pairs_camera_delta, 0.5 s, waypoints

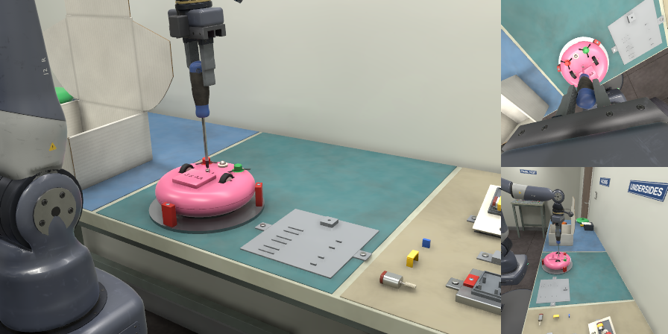R -87 -161 1008, 9 94 34, 62 22 -76, 33. Base. Camera 464, -5 -93 -36

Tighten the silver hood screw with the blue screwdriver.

position x=-4 y=-1 z=+1 rotation rx=-3.0 ry=-62.1 rz=-24.5 grip=-9 | base forward=+0 left=+0 turn_left=+0.0
